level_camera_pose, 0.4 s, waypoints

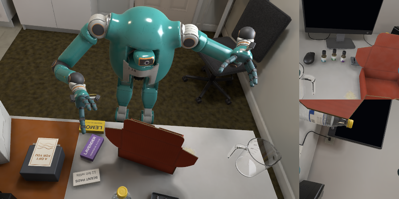R -159 755 513, 38 -1 -92, 28 -95 13, 126, tips 0 -75 146, 12 74 147, -12 74 147. L 443 597 675, -30 29 -91, -95 -12 28, 126, tips 0 75 145, 12 -74 147, -12 -74 147. Base. Camera 991, 9 76 65, 99 -12 0
R460689378538499408528405513126t500500500i500500500m500500500 L611649419470529409405488528126t500500500i500500500m500500500 B500500500

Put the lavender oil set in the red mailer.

R461706377544543421490415449126
